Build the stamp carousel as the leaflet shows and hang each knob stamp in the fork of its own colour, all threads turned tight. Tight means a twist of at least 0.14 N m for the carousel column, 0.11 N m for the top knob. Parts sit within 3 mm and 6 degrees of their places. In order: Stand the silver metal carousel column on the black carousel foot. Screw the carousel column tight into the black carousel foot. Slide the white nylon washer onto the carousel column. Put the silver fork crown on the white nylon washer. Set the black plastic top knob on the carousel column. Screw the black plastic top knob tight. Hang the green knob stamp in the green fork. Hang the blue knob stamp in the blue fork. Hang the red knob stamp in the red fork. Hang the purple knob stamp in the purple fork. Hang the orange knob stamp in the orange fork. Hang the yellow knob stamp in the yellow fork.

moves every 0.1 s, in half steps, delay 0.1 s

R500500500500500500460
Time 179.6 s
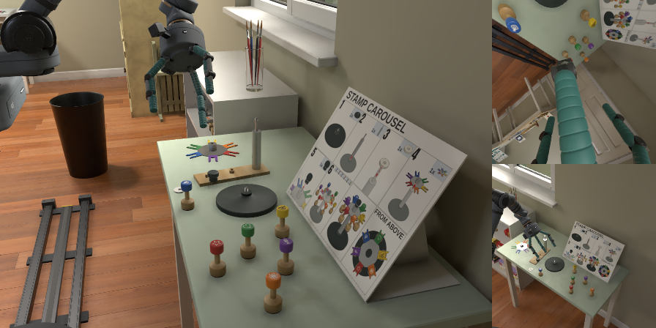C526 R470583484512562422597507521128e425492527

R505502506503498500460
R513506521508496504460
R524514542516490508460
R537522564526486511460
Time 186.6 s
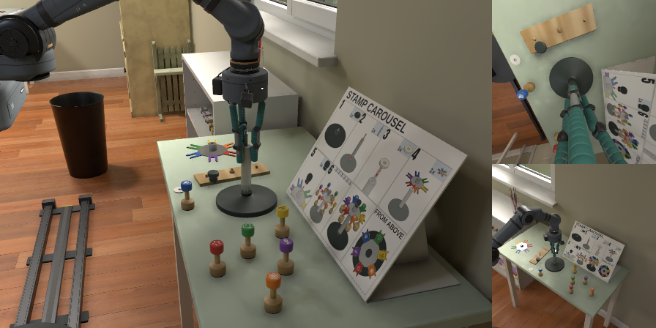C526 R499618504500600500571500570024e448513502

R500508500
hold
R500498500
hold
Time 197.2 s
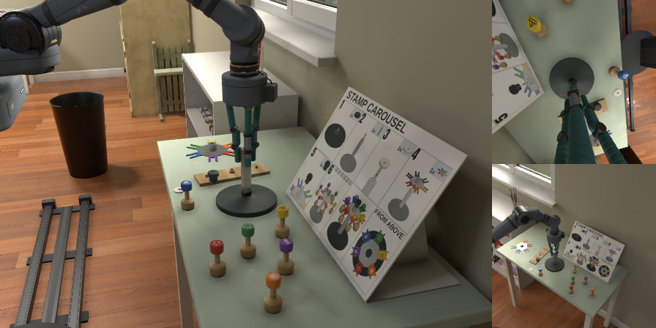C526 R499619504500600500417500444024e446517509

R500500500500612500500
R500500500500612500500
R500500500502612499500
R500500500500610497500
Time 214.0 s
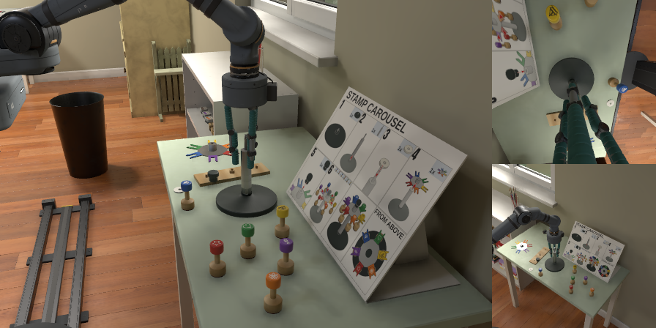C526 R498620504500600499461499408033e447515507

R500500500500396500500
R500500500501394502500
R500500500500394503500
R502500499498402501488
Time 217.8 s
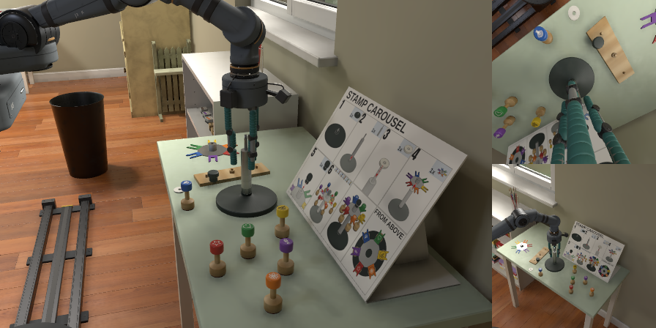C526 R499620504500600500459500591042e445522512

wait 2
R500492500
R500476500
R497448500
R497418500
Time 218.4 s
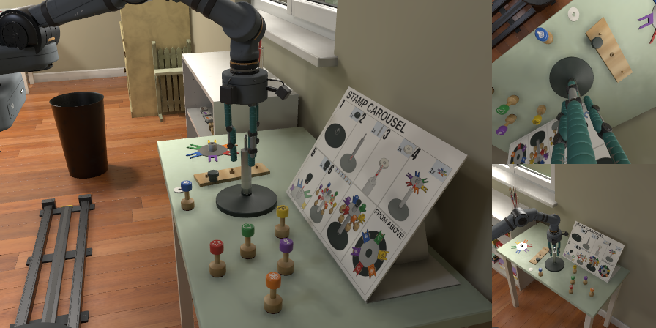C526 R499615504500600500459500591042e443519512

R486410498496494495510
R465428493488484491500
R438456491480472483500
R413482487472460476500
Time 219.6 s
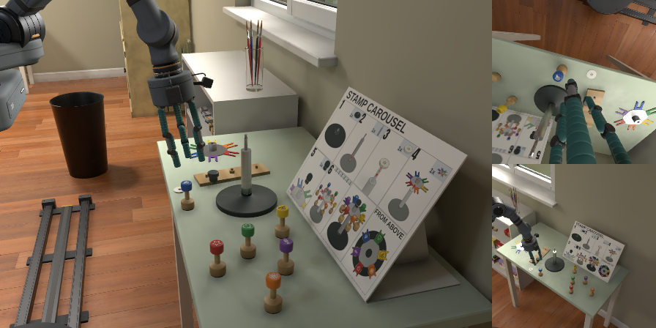C526 R462626513512599495404513524052e421502523

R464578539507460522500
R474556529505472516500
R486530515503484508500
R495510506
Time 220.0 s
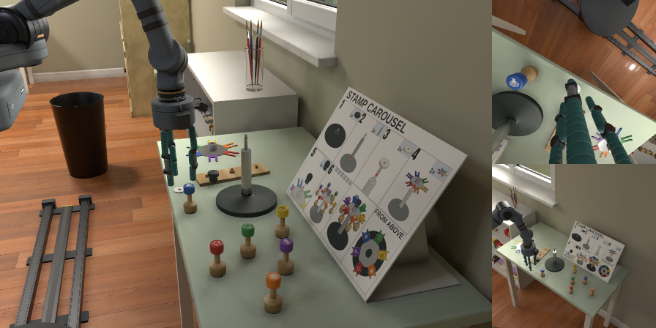C526 R456639520500600500400500502052e429511523

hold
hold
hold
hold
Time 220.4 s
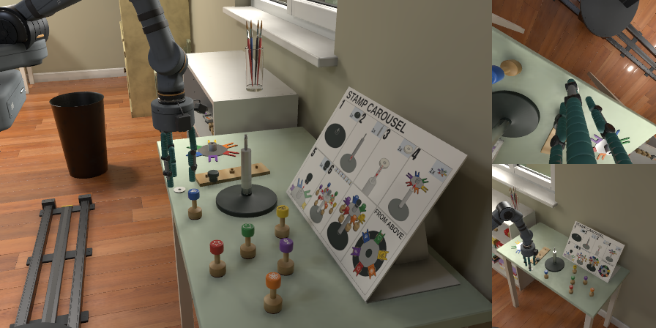C526 R456639520501600500400501501052e429511523

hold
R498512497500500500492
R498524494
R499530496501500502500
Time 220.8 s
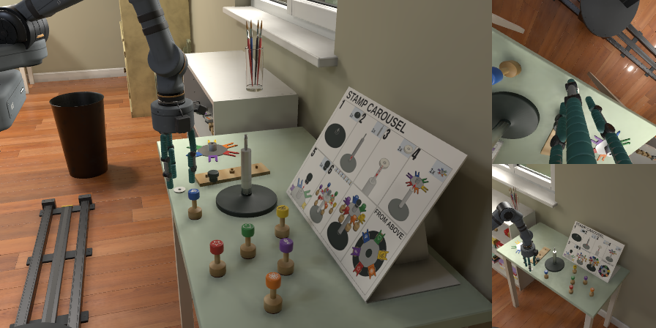C526 R455640520500600500400500501050e430512523

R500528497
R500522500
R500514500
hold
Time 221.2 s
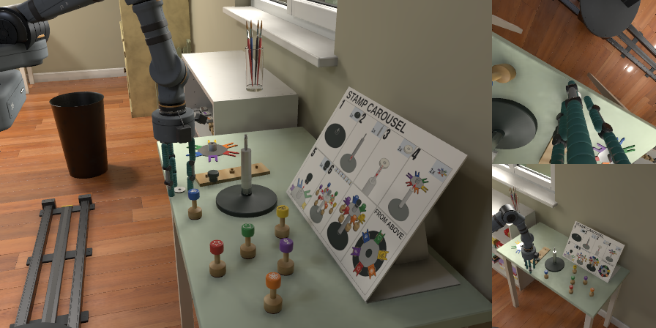C526 R455645519500600500400500502044e433516522

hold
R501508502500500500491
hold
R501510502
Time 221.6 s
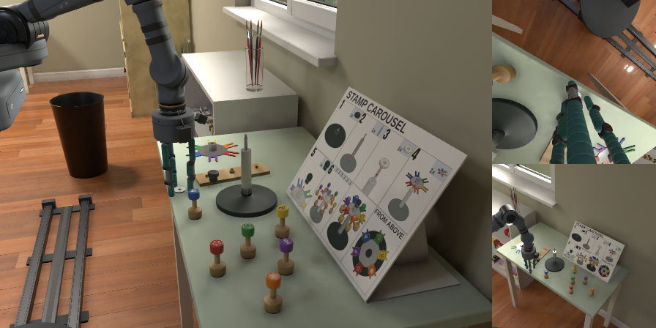C526 R455645519500600500400500502043e433516522

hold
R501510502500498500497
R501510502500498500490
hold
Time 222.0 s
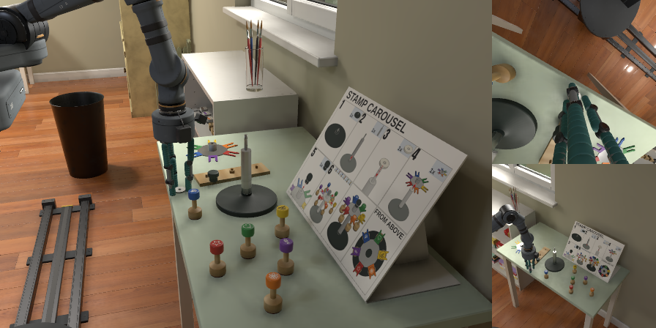C526 R455645519500600500400500501033e433516522

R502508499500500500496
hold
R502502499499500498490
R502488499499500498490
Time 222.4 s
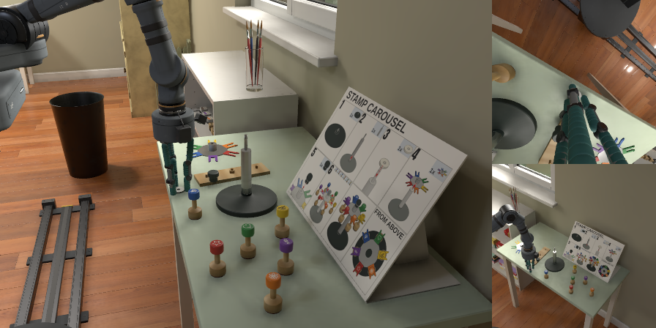C526 R455645519500600500400500501028e433516522

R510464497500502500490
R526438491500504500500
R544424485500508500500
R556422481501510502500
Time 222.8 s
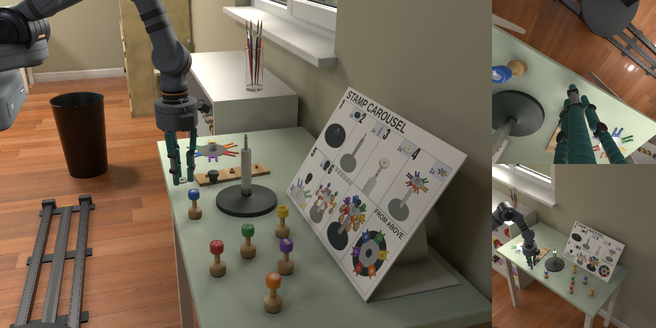C526 R459636518501600500400501503027e430511522

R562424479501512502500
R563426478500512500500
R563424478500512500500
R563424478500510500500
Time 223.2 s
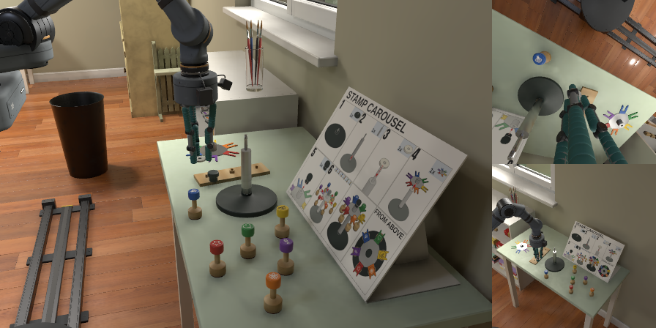C526 R472619514500600500401500512027e430504520

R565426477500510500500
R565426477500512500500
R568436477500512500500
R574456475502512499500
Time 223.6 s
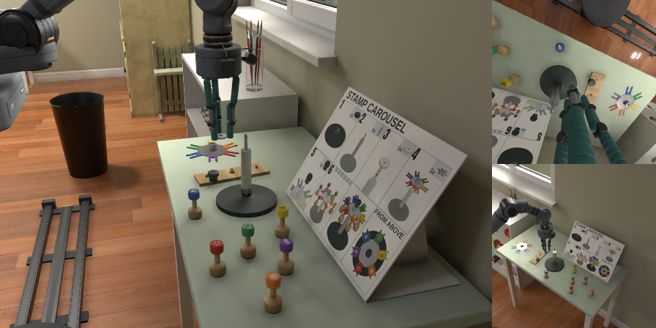C526 R486603509500600500402500520027e433502516

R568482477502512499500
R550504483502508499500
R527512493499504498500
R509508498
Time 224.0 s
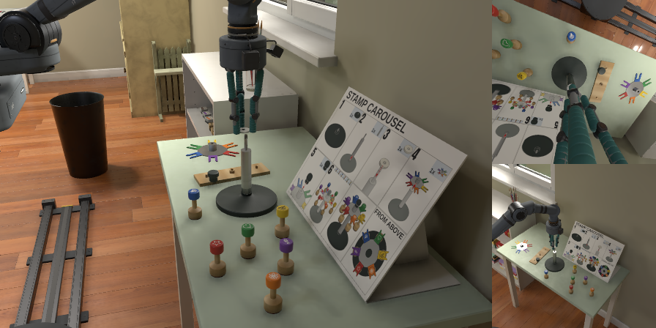C526 R498600505499600500404499527027e441509510

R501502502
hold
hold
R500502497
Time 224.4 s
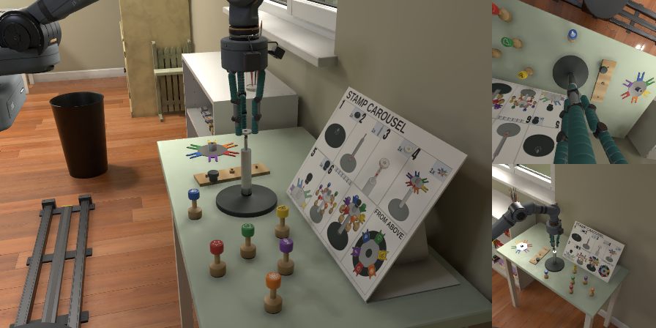C526 R499600505500600500404500527027e442510510

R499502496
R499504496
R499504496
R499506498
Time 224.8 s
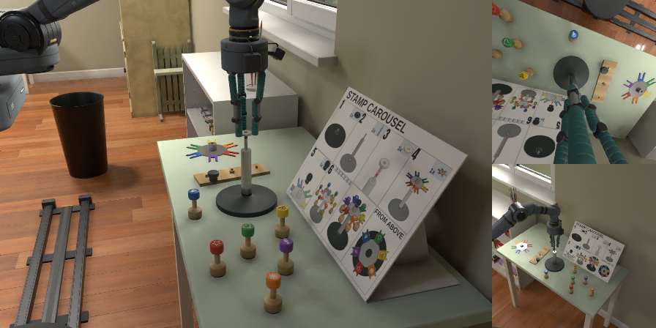C526 R499601504500600500404500527027e442510510

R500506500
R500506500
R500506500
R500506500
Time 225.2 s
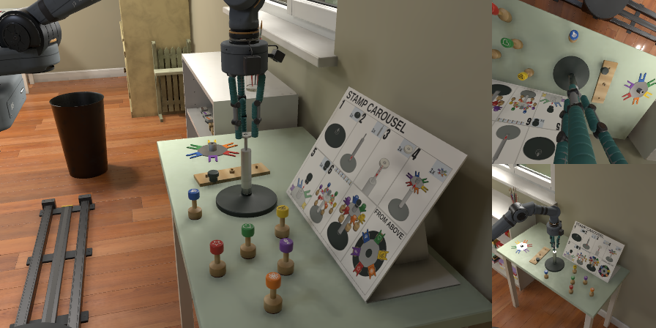C526 R499602504500600500404500527027e442510510

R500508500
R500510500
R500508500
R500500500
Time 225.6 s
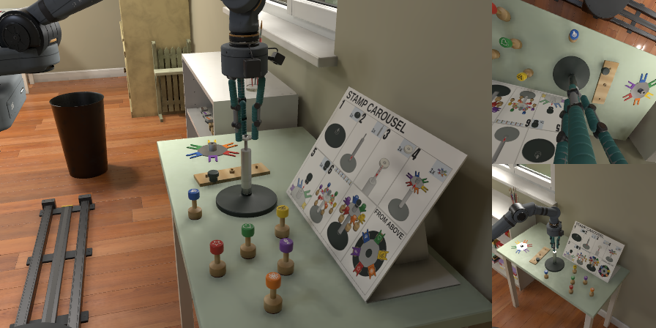C526 R499604504500600500404500527027e442511510

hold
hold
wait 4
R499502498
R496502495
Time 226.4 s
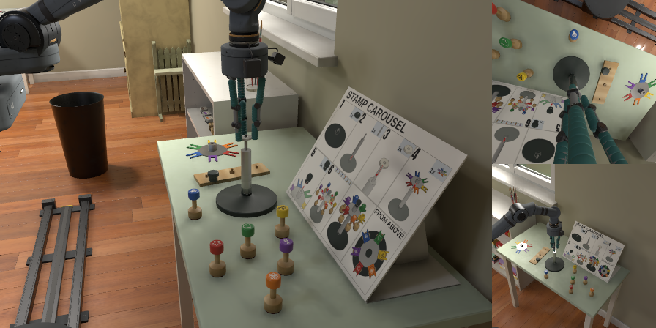C526 R499604504500600500404500527027e442511510

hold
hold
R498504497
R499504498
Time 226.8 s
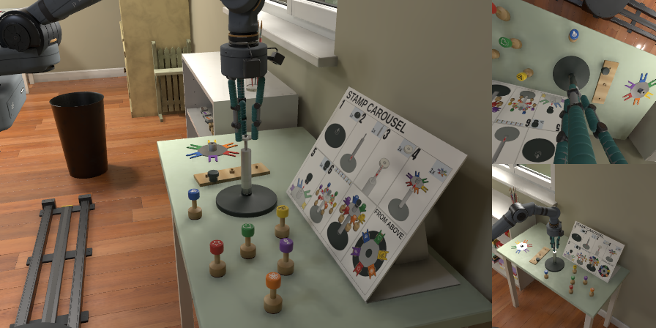C526 R499604504501600500404501527027e442511510

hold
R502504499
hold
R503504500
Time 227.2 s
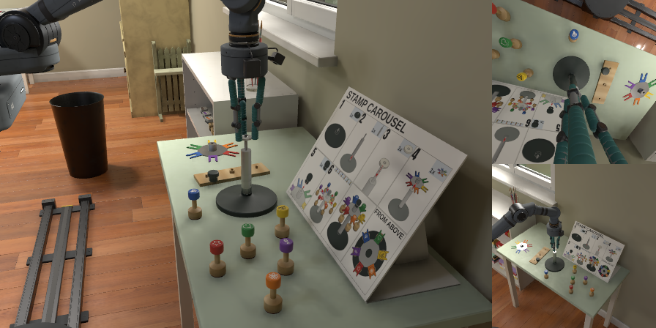C526 R499604504500600500404500527027e442511510

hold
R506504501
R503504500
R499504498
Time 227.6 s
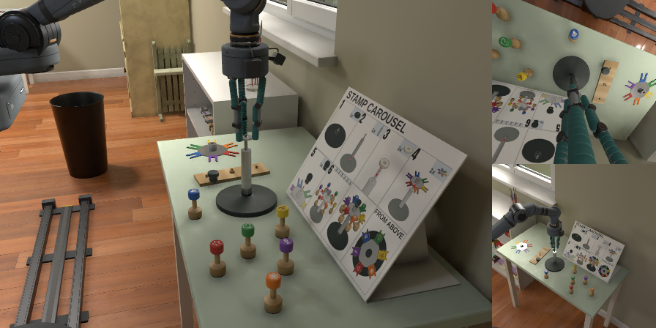C526 R499604504500600500404500527027e443512510

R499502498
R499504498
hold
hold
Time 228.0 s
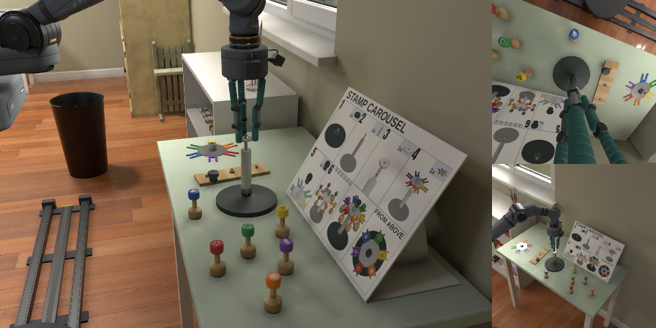C526 R499605504500600500404500527027e443511510

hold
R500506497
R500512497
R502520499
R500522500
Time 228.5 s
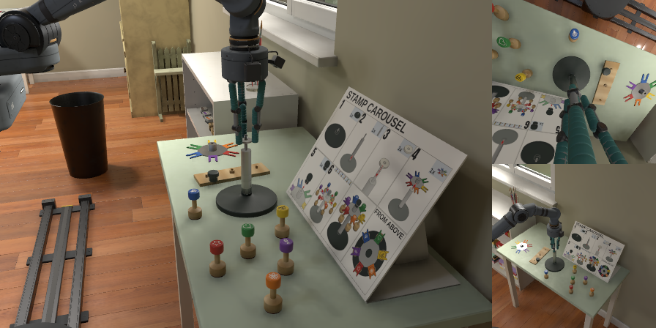C526 R499606504500600500404500527027e443513510

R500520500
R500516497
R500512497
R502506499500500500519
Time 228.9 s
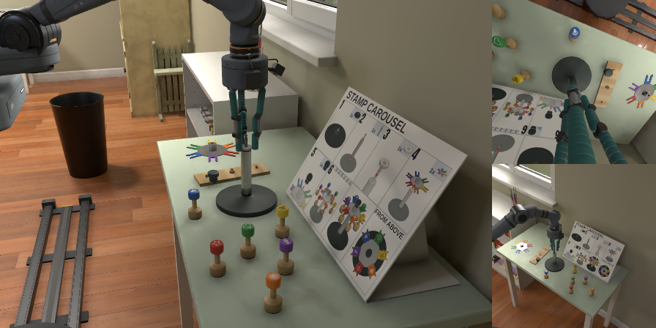C526 R499610504500600500404500527027e444514510

hold
hold
R498500501
hold
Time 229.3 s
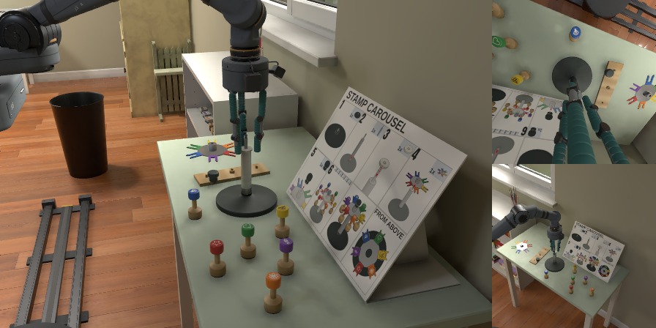C526 R499611503500600500404500527040e444514510

hold
hold
hold
R500484500
R500466503502500499500
